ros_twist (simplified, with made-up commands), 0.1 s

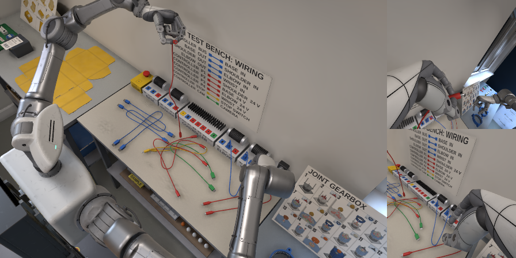R 522 -420 1123, -13 32 -94, 93 37 0, 13, tips 15 30 134, 16 71 135, 7 47 80, -11 43 71. L 575 -24 1438, -35 -77 -54, -91 41 0, 0, tips 18 -40 122, 20 -62 124, 7 -49 68, -11 -47 60. Base. Camera 8 -637 2058, 45 42 -79, 68 -73 0

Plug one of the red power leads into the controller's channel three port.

right_twist: {linear: {x: 0.002, y: 0.003, z: 0.000}, angular: {x: 0.00, y: 0.00, z: 0.00}}
right_gripper: {position: 0.013}
right_thumb: {thumb_x: 0.000, thumb_y: 0.000, thumb_z: 0.000}
right_index: {index_x: 0.000, index_y: 0.000, index_z: 0.000}
right_middle: {middle_x: 0.000, middle_y: 0.000, middle_z: 0.000}
right_ring: {ring_x: 0.000, ring_y: 0.000, ring_z: 0.000}
left_twist: {linear: {x: -0.084, y: -0.086, z: -0.003}, angular: {x: 0.20, y: -0.08, z: -0.09}}
left_gripper: {position: 0.000}
left_thumb: {thumb_x: 0.000, thumb_y: 0.000, thumb_z: 0.000}
left_index: {index_x: 0.000, index_y: 0.000, index_z: 0.000}
left_middle: {middle_x: 0.000, middle_y: 0.000, middle_z: 0.000}
left_ring: {ring_x: 0.000, ring_y: 0.000, ring_z: 0.000}
cmd_vel: {linear: {x: 0.000, y: 0.000}, angular: {z: 0.00}}
